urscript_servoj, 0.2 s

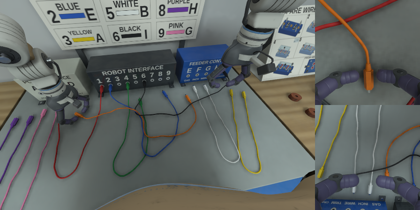R joints 145 36 -120 117 -75 37 75, 349 -272 135, 0 0 -100, 0 100 0, 22, tips 0 -20 130, 0 19 130. L joints 120 28 -122 103 -67 19 126, 411 244 4, -1 0 -100, -81 59 1, 23, tips 0 20 130, 0 -19 131. Torso joints 374. Base. Camera 109 -13 414, 59 -11 -80, -18 -98 0
servoj([2.5350, 0.6243, -2.0982, 2.0416, -1.3010, 0.6401, 1.3075]) # right
rq_move(210) # right
set_thumb([0.000, -0.020, 0.130]) # right
set_index([0.000, 0.019, 0.130]) # right
servoj([2.0960, 0.4850, -2.1232, 1.7894, -1.1680, 0.3264, 2.2020]) # left
rq_move(209) # left
set_thumb([0.000, 0.020, 0.130]) # left
set_index([0.000, -0.019, 0.131]) # left
set_torso([0.374])
set_base([0.000, 0.000, 0.0000])

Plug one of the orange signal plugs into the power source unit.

servoj([2.0882, 0.4912, -2.1241, 1.7980, -1.1621, 0.3099, 2.2048]) # left
rq_move(208) # left
set_index([0.000, -0.020, 0.131]) # left
